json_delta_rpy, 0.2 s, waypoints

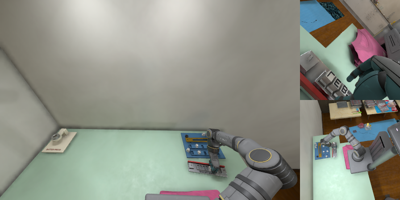R 336 -212 844, -1 1 -100, -99 10 1, 21, tips 13 16 105, 13 63 105, 5 37 62. Base. Camera 28 161 1576, 81 3 -58, 3 -100 0

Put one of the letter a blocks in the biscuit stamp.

{"arm": {"position": {"x": 1.1, "y": 0.2, "z": 16.6}, "rotation": {"roll": -2.2, "pitch": -2.4, "yaw": 5.4}, "grip": 0.25, "thumb": {"thumb_x": -0.1, "thumb_y": -0.5, "thumb_z": 0.0}, "index": {"index_x": 0.4, "index_y": 0.6, "index_z": -0.3}, "middle": {"middle_x": 0.0, "middle_y": 0.4, "middle_z": -0.1}}, "base": {"forward": 0.2, "left": -0.1, "turn_left": 0.0}}
